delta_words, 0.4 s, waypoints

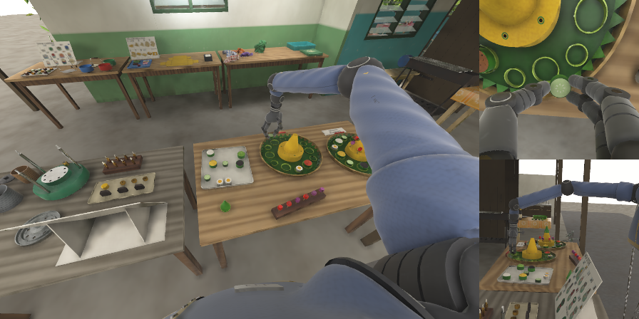R 217 691 907, 0 100 -1, -97 0 -26, 27, tips 0 -26 176, 15 24 178, -15 23 178. Base. Camera 1554, 0 72 69, 100 0 0

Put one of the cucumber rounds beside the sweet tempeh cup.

R right 85 down 11 away 29 ccw 2 close 15t500511497i500491497m500491497 B500500500
